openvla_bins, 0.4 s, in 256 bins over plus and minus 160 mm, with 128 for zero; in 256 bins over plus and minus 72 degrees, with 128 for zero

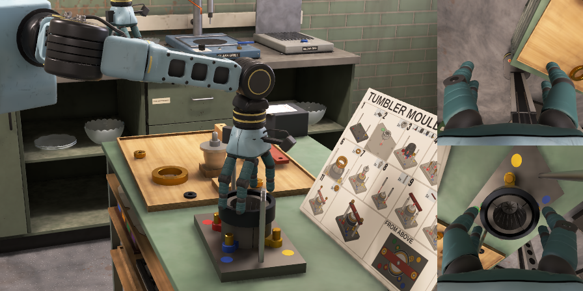R 54 90 1173, -1 95 32, -51 27 -81, 102, tips 19 -59 132, 19 59 132, -19 60 132, -19 -60 132. L -270 -261 1771, -1 95 32, 68 25 -69, 112, tips 19 66 131, 19 -66 131, -19 -66 131, -19 66 131. Base. Camera 576, 1 -95 -32

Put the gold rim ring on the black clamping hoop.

128 122 126 128 128 128 255 128 125 128 128 130 127 128 130 127 128 126 127 128 128 128 128 128 128 255 128 128 128 128 128 128 128 128 128 128 128 128 128 128 128
